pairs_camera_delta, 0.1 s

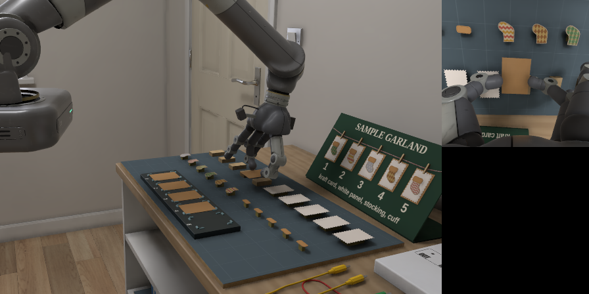R 93 63 1194, -23 96 19, -41 -27 87, 42, tips 0 -34 158, 30 118 163, 0 32 160, -30 113 166. Base. Camera 427, 2 -96 -26

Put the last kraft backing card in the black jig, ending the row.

position x=-21 y=+11 z=-42 rotation rx=+0.1 ry=+0.3 rz=+0.1 grip=-15 thumb thumb_x=+0 thumb_y=+2 thumb_z=+0 index index_x=+0 index_y=-1 index_z=+0 middle middle_x=+0 middle_y=-3 middle_z=-1 ring ring_x=+0 ring_y=+2 ring_z=-1 | base forward=+0 left=+0 turn_left=+0.0
